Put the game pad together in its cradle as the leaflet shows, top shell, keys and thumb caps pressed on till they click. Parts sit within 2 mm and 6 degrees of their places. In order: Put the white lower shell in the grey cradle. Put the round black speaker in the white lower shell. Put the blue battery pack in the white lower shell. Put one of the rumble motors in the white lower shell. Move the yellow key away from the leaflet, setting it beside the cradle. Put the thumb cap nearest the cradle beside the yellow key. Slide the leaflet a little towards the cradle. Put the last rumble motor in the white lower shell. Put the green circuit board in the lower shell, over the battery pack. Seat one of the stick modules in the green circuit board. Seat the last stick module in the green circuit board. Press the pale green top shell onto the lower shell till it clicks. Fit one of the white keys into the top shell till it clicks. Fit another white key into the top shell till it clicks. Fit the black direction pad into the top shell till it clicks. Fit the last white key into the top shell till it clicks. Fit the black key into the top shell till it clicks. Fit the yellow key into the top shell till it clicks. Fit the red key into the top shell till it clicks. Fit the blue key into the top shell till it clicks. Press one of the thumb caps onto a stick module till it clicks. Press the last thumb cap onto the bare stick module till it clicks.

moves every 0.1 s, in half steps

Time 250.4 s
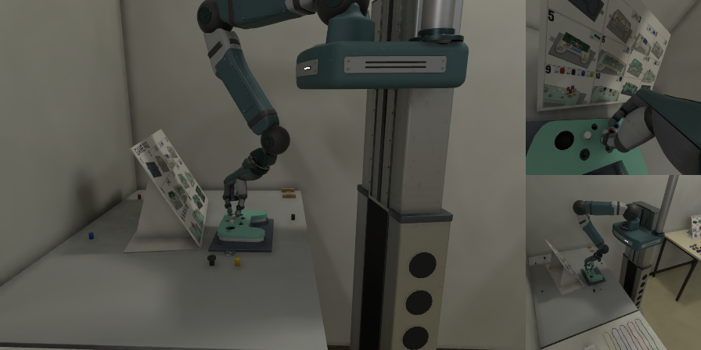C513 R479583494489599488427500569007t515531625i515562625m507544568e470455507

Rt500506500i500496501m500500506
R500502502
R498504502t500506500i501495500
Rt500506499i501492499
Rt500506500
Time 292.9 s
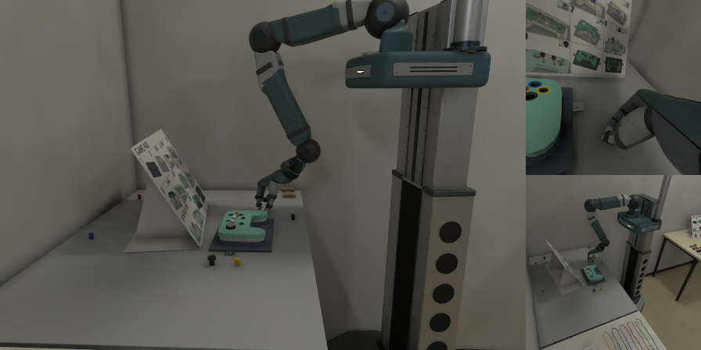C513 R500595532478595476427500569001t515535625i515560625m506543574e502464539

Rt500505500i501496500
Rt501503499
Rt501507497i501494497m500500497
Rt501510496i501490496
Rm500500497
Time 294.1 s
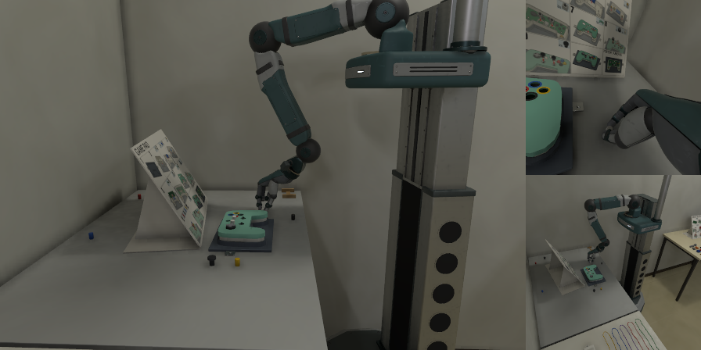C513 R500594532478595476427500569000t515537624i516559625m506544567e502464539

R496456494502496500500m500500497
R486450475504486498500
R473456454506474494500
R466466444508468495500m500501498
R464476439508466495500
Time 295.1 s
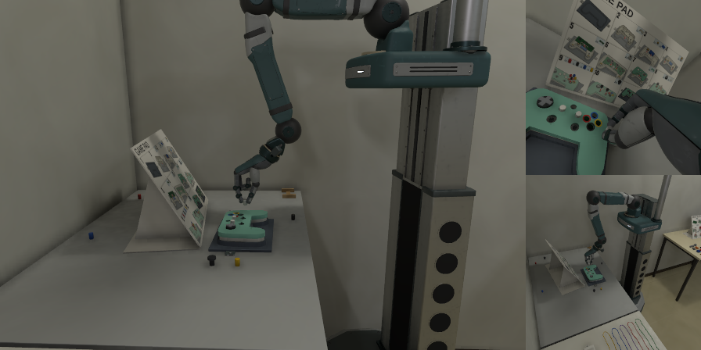C513 R486579510493598482405499530000t515537624i516559625m507545563e497442514

R462490431510468499500
R462496431510468499500
R462502431508470499500
R471510446506476498500
R482516463504484498500
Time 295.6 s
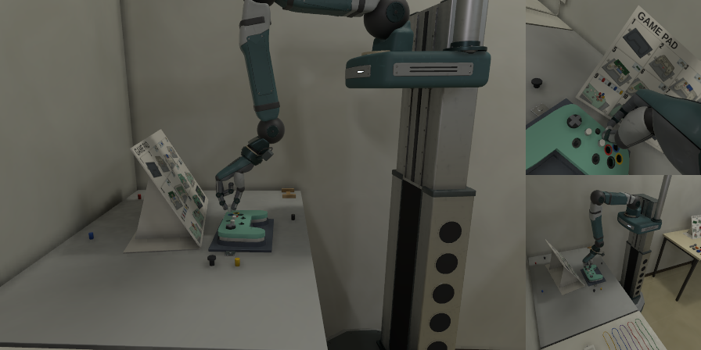C513 R476579492500600491400500500000t515537624i516559625m507545563e498439500

R491512481
R496504494500498500500
R500500498
hold
R502502500
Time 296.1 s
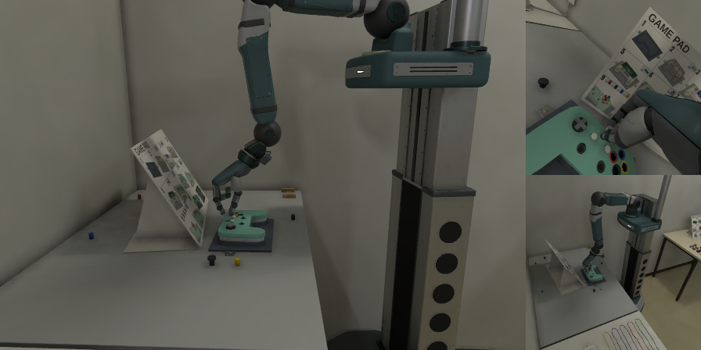C513 R475581489501600491400500496000t515537624i516559625m507545563e498440498

R502508502
R502514504
R502516504
R500516500
R500510496
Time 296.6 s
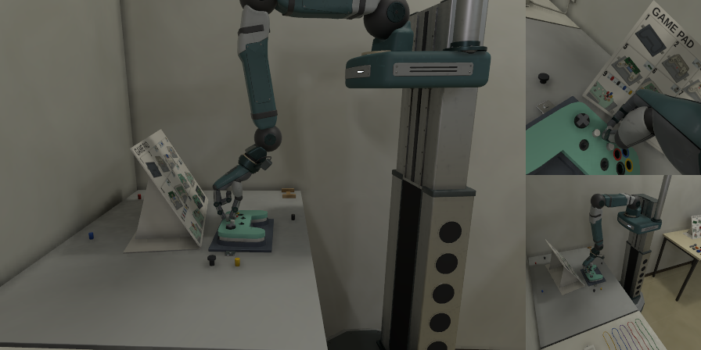C513 R475584490501600492400500497000t515537624i516559625m507545563e498444498

R500504494498500502500
R500502498492510501500
R500504504486520501500
R499506510476532502500
R501508512472540504500
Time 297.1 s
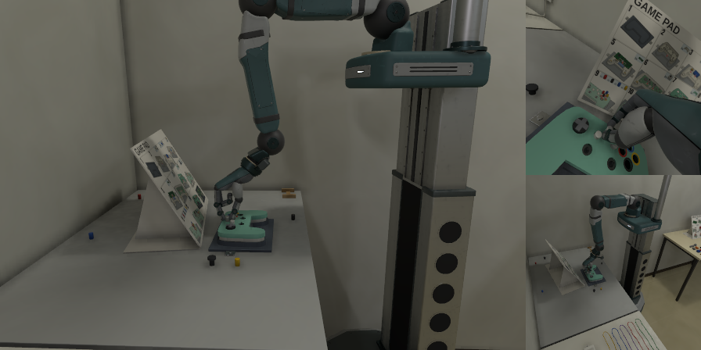C513 R475586490496598478401499515000t515537624i516559625m507545563e498447499

R503506508480528503500
hold
hold
R500504500t501507498i501492498
Rt500502499i500497499
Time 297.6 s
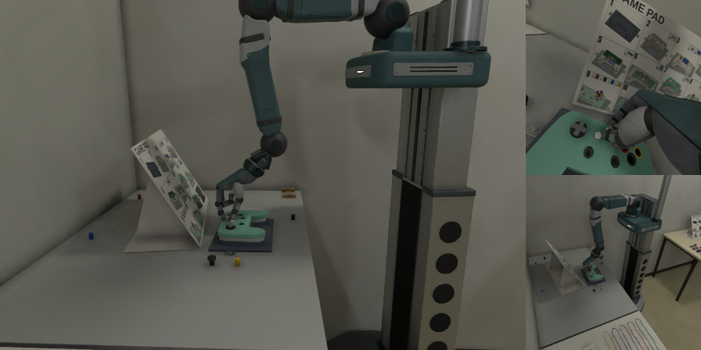C513 R475586490493596473403500523000t515538624i516560625m507545563e497449500

Rt500499500i500501500
Rt500497500i500503500
Rt500497500
hold
R502502500
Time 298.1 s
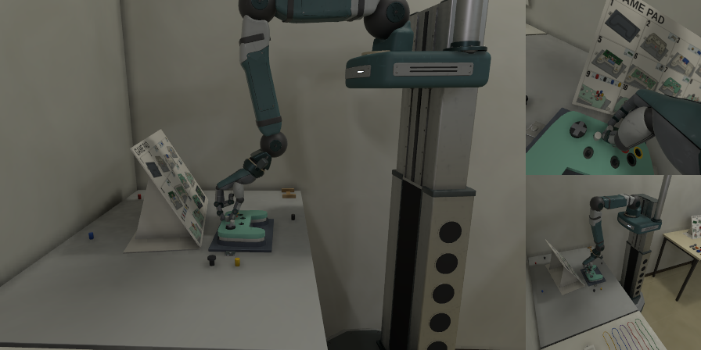C513 R475586490493596473403500523002t515536624i516562625m507545563e497449500

R502492500t500497501
R500482500t500497501
R500484500t500496501i500499500m500500502
Rm500499507
Rt500498500m500500506
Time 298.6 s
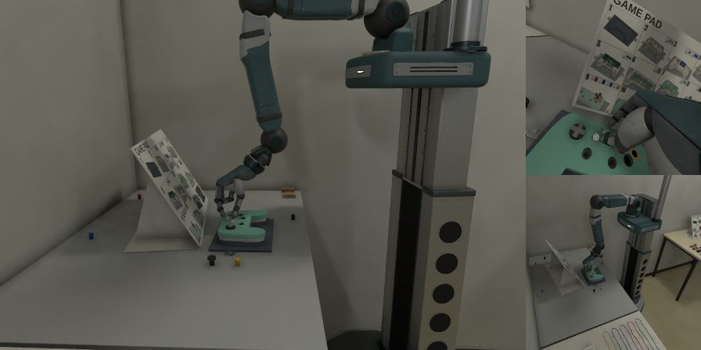C513 R475583490493596473403500523006t515532625i516562625m507544567e497446500

Ri499500500m500500503
Rt500505499i500495500m500500506
R498502502
R496502504500502500500t500505500i501495500
Rt500504500i501495500
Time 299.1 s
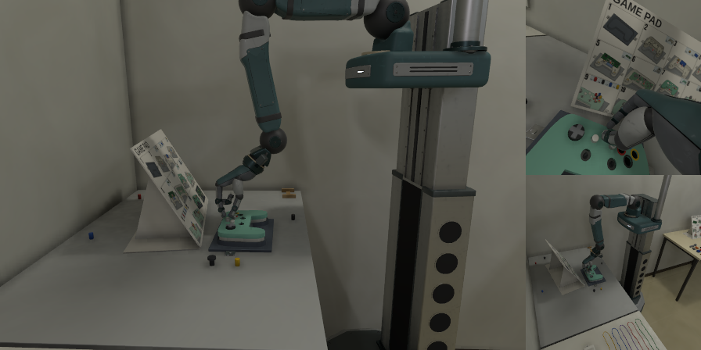C513 R475583491493596473403500524000t515536624i516557626m507544574e497446500

Rt500503500i501495500
Rt500504500i500495500
Rt500504500i500496499
R500506500t500504500
R500512500t500502499i501496499
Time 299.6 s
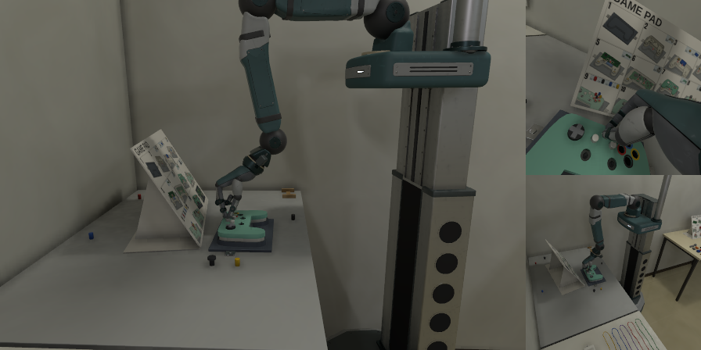C513 R475584491493596473403500524000t515540625i516552625m507544574e497447501

R500516500t500503499i501495499m500500498
R500516500t501512495i503486495m500500497
R500514500t502521491i504477489m500500497
Rt502525489i504474487m500500497
Rm500500497
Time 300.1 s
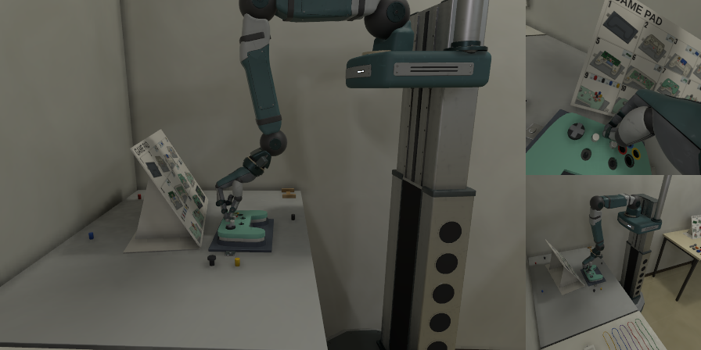C513 R475585491493596473403499524000t516541624i518550625m507544570e497448501

R500514500m500500497
R500510500m500500497
R500492500m500500497
R506470504t503524489
R531458518504498498500t503515493i503484492m500500501
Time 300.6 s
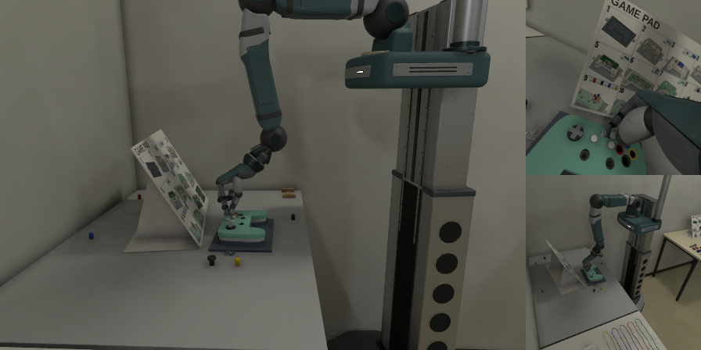C513 R476581491493596473403500524000t514542624i517550625m507544566e497445501

R558458536508498499500t502499498i500502498m500499505
R575474547510498499500t501488500i498514500m500500506
R583492550510500499500t500487501i498515500m500500506
R585502550510500499500m500500502
R587506550512502497500t500495501m499500502
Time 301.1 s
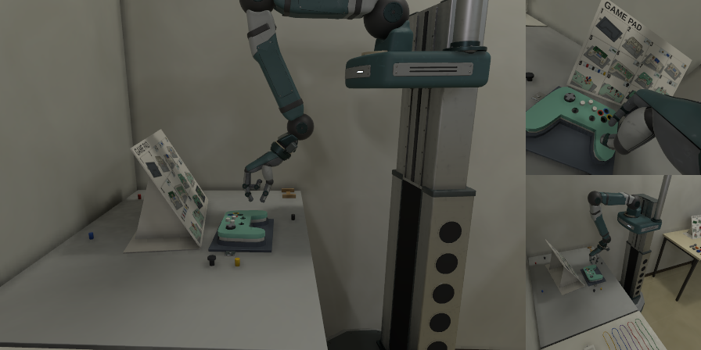C513 R497576504495598483403499523010t515529624i515564625m507544573e497442509

R587510552510504497500
R587512552510506497500
R583516552510508497500m500500501
R577522547510510495500
R558526536508508497500
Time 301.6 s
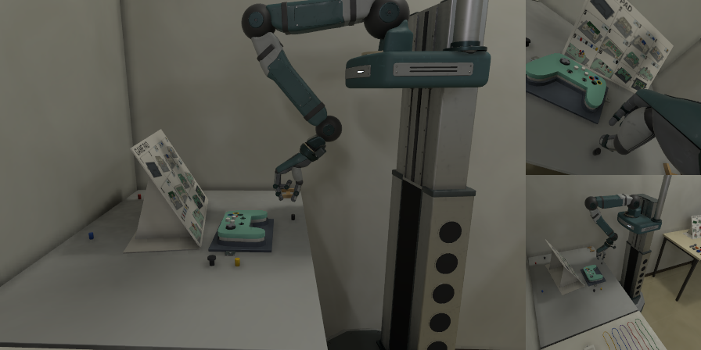C513 R519581517498600492404500530012t515528624i515565625m506544574e498455525

R537528522504506498500
R517518511
hold
hold
R500500502500500500500
R500504502
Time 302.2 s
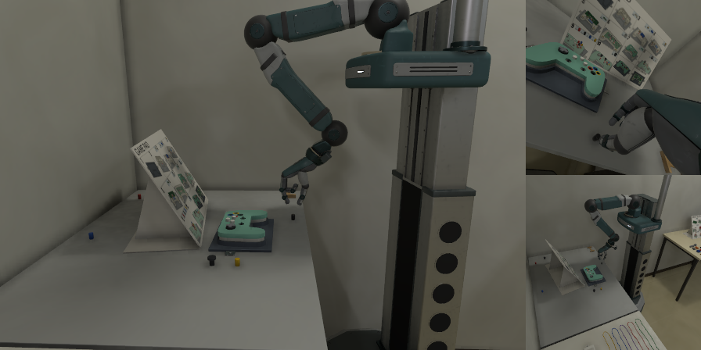C513 R522584519498600493405500532012t515528624i515565625m506544574e499462530

R498518500
R498532500
R500536502
R500534502
R500528502
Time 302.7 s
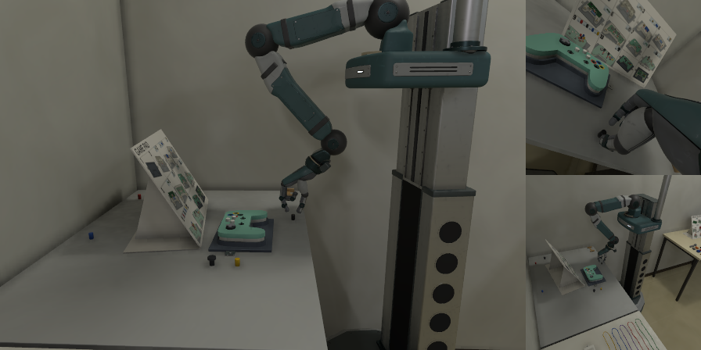C513 R522591520498600494405500532012t515528624i515565625m506544574e500468530

R500524500
R500514500
hold
hold
Rt500505500i500497501
hold
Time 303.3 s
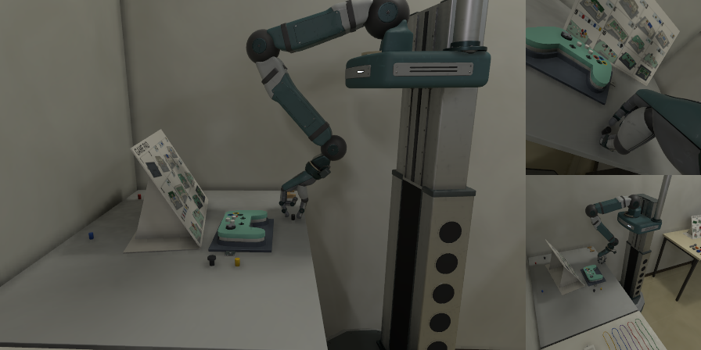C513 R522594520498600494405500532011t515529624i515565625m506544574e500471530

Rt500505500i500496500
Rt500505500i501493500
Rt500504500
Rt500504500i501494500
Rt500502499i500497499
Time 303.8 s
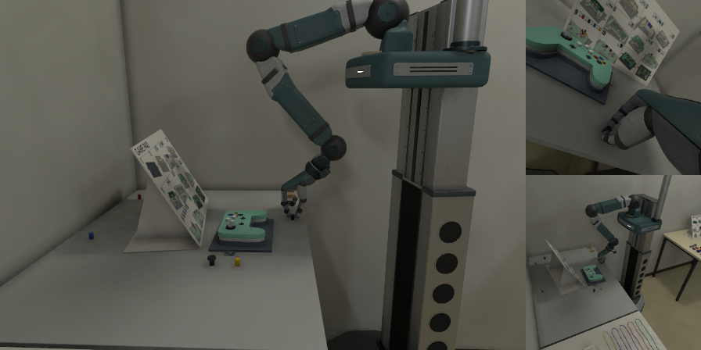C513 R522594520498600494405500532001t515535625i516559626m506544574e500471530

Rt500506498i501493498m500500498
Rt501510496i502490496m500500497
Rt501511496i502489496m500500497
Rt501511497i502489496m500500497
Rm500500497
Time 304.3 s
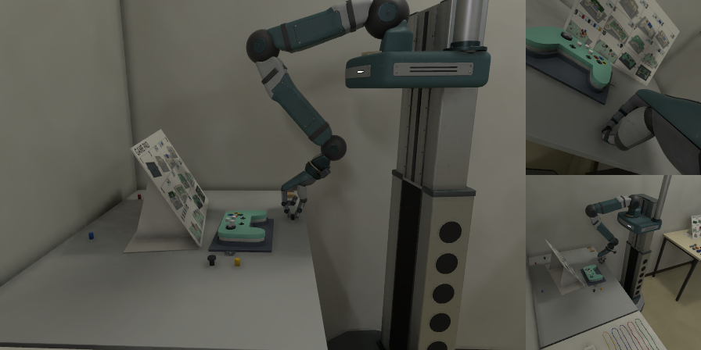C513 R522594520498600494405500532000t515536624i516557626m506544571e500471530

Rm500500497
Rm500500497
hold
R500496500m500500497
R498476500
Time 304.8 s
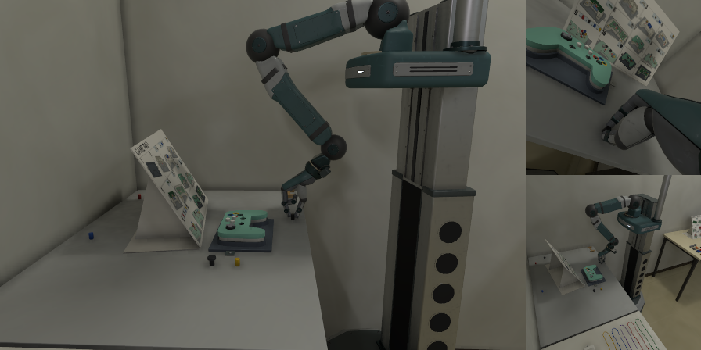C513 R522594520498600494405500532000t515536624i516557626m506544566e500471530

R494456498502496500500m500500497
R477450488504486498500
R455454479508476499500m500501498
R442464472510470499500
R438474468510468499500
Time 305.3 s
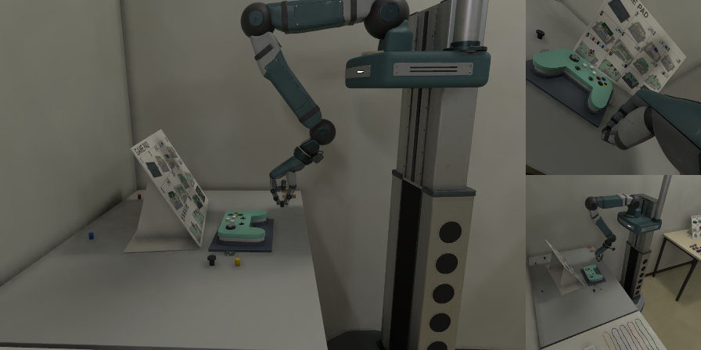C513 R514583516499600499401499516000t515536624i516557626m506545564e497455523

R436480466510468499500
R434482466512468501500
R430484465512468501500
R428488463512470501500
R426494461512470501500
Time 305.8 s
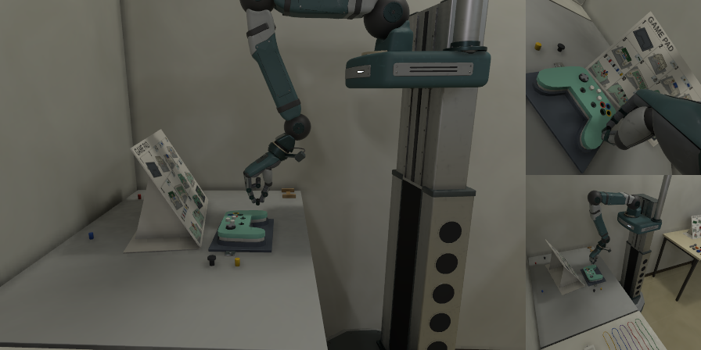C513 R493578507498599511401499484000t515536624i516557626m506545563e497442510

R428498463512472503500
R446508472510480503500t502511496m500500499
R465518482506486500500
R485514489
hold
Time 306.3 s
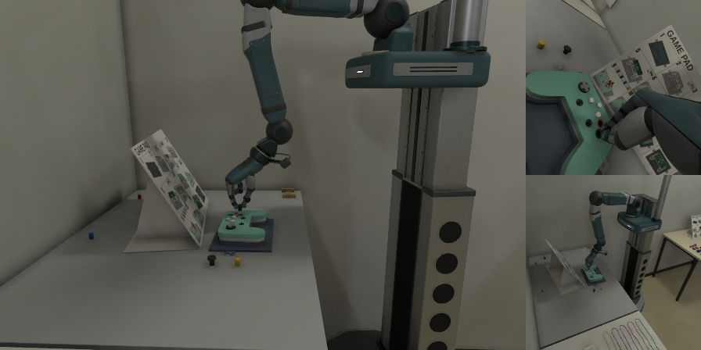C513 R483581502495598517405500470000t516536624i516557626m506545563e498441504

hold
hold
R500508502
R500516504
R500518504
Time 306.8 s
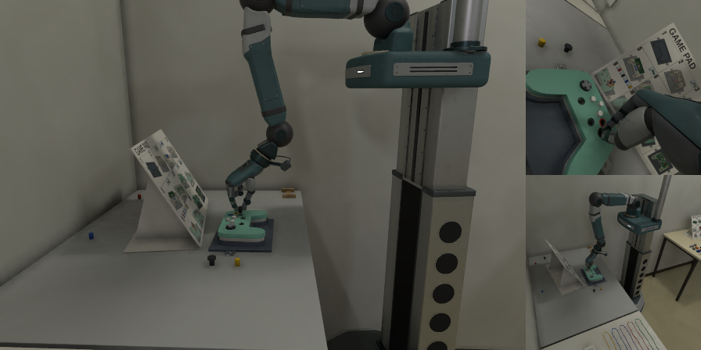C513 R483583502495598517405500470000t516536624i516557626m506545563e497443504

R500514500
R500508496
R500504494
R500502498494508500500
R498504504486520497500
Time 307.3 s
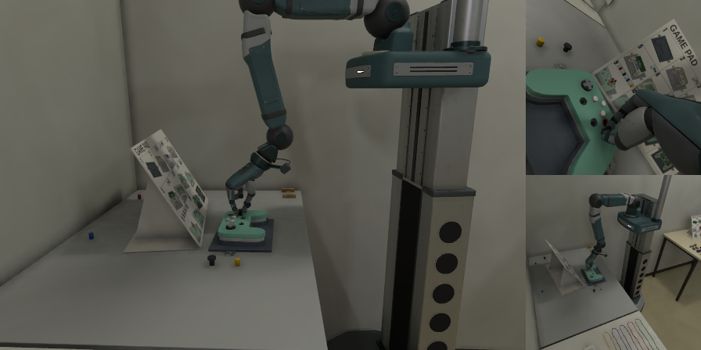C513 R483584501496599514403500474000t515536624i516557626m506545563e497445504

R497508508476536496500
R497510512470546496500
R497506508478532497500
hold
Rt504511497i501490497
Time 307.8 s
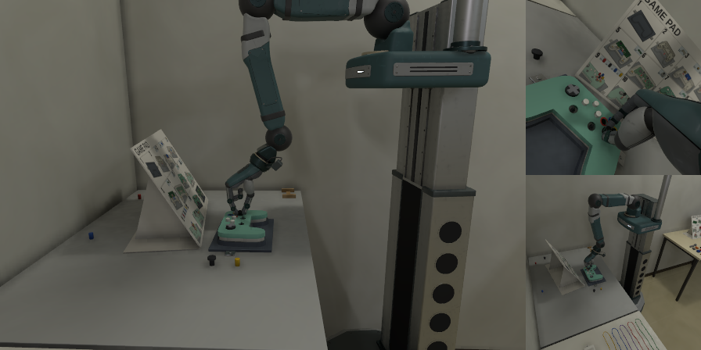C513 R482586502500600498400500499000t515536624i517557625m506545563e497446507

R500502502500500500500
Rt503508498i501493498
Rt500503499i500498499
Rt499499500i500501500
Rt499497500i500503500
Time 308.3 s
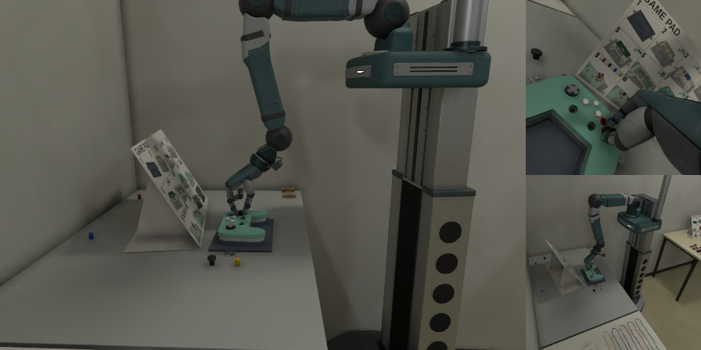C513 R482586502500600498400500499003t515534624i516557625m506545563e497446507

R500502500i500504500
hold
hold
Rt500498500
R500500500i499502501
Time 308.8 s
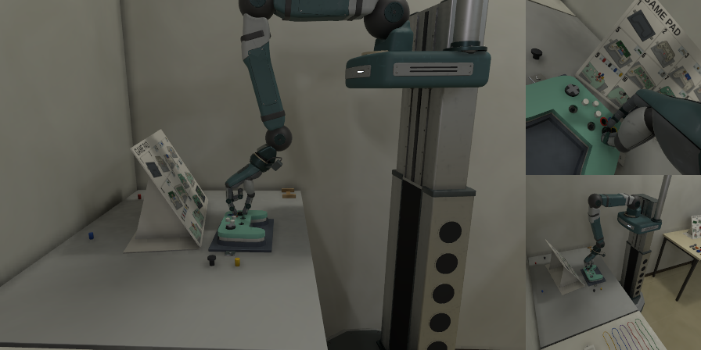C513 R482586502500600498400500499005t515532624i516560625m506545562e497446507

R500490500
R500482500t501500500i499503500
R502486500t500501500m500499504
hold
Rm500499508
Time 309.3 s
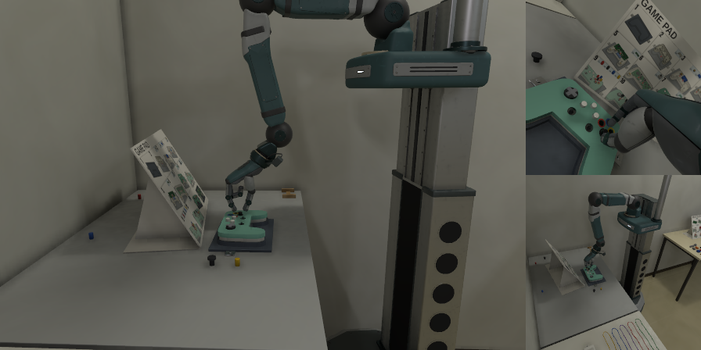C513 R483583502500600498400500499007t515532624i516563625m506544566e497443507

Rt500499500i500499500m500500505
Rt500504500i500495500m500500507
R498500502
Ri500495500
Rt500504500i500495500
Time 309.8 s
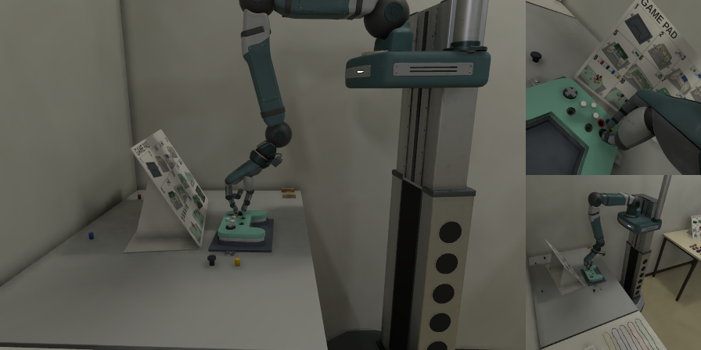C513 R482583503500600498400500499000t515536624i516558626m506544574e497443507

Rt500504500i500495500
Rt500504500i501494500
Rt500504500i501495499
Rt500504500
R500502500t500502499i500496499
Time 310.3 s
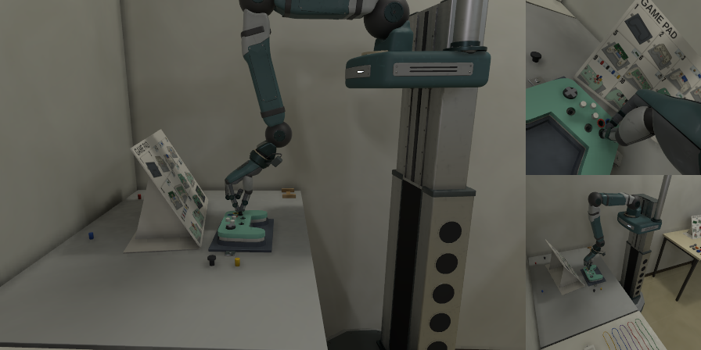C513 R482583503500600498400500499000t515540625i517552625m506544574e497443507

R500508500t501503499i501495499m500500498
R500512500t501503499m500500497
R500514500t501507498i502491497m500500497
R502516500t502517493i503482492m500500497
R502516500t503526488i505474486m500500497
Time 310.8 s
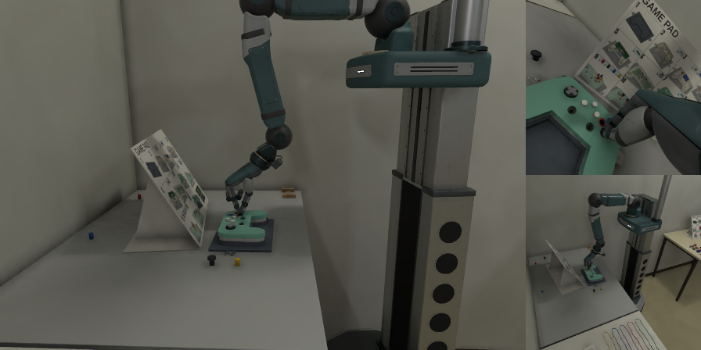C513 R482584503500600498400499499000t515541624i517550625m506544570e497445507

Rm500500497
Ri505475487m500500497
Rm500500497
R500510500m500500497
R500490500m500500497
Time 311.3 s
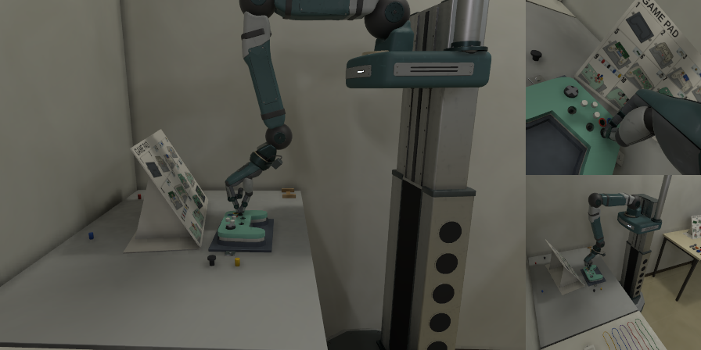C513 R482584502500600498400500499000t514541624i517550625m506544565e497445507

R501468492500498500500t504524489
R501458460500488500500t504515494i503484493m500500501
R503460426502478500500t502499499i500502499m500500506
R504476404502472500500t502488501i498517502
R503494394500470500500t501488501i498515500m500500506
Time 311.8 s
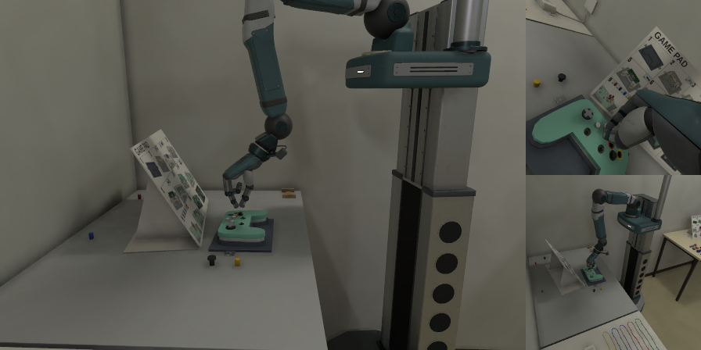C513 R483576489500600499401500485000t515539623i517554625m506544569e500436496

R503502392500470500500m500500505
R505504392500470500500t500495500m500499503
R505508390500472500500m500500502
R507512390500472500500
R505516392500474500500
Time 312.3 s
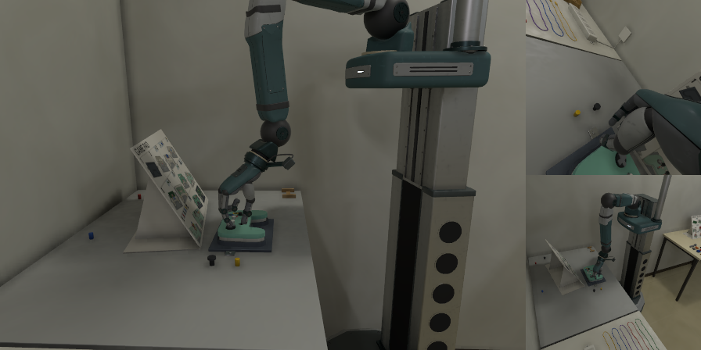C513 R484578458500600500410500456011t515528624i515565625m507544574e506437475

R505520400500476500500
R505524424500482500500
R505526450500490500500
R504518476
R503506492
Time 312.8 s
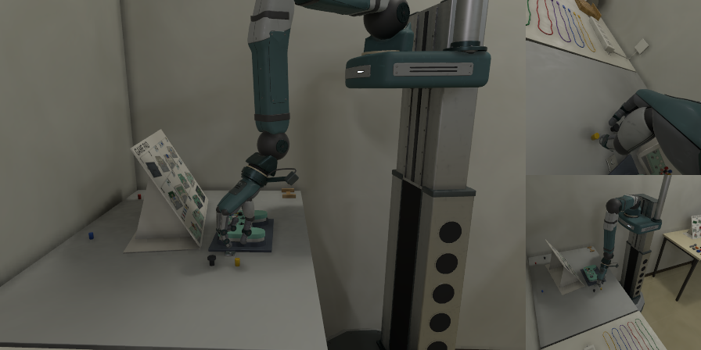C513 R484584444500600500416501446011t515528624i515565625m507544574e510443465

hold
hold
R500516500500498502500
R500534500
R500538502
R500534502
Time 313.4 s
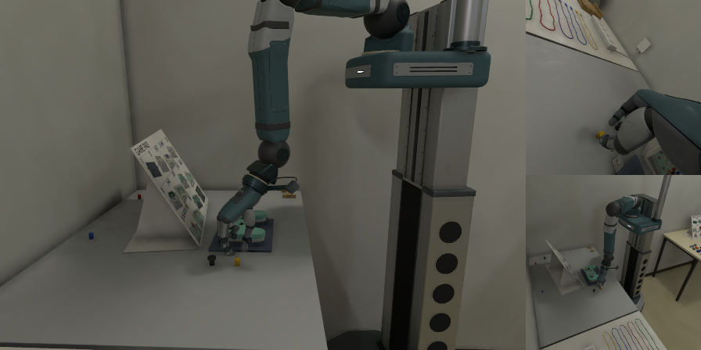C513 R484589444500600501416500446011t515528624i515565625m507544574e510449465

R500528500
R500524500
hold
R500504502
hold
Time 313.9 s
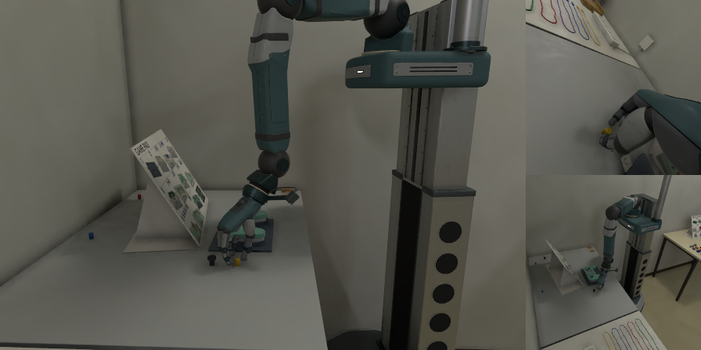C513 R484594444499600500416500446011t515528624i515565625m507544574e510454465

Rt500505500i501496500
hold
Ri500496500
Rt500504500i500496500
Rt500504500i500496500
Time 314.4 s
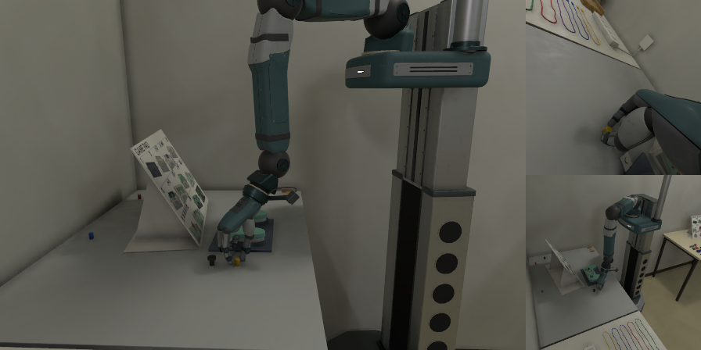C513 R484594444499600500416500446004t515533624i516561625m507544574e510454465

Ri501496500
Rt499500500i500499500
Rt500503499i500496499m500500499
Rt501508497i501492497m500500497
Rt501510497i501490497
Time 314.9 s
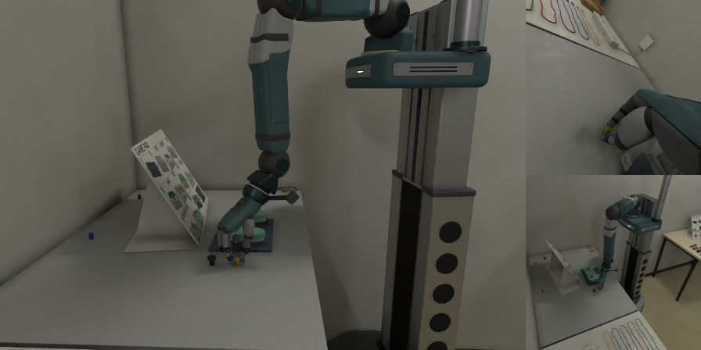C513 R484594444499600500416500446001t515535624i516558625m507544573e510454465

Rm500500497
Rt501510497i502491497m500500497
Rm500500497
Rm500500497
Ri501491497m500500497
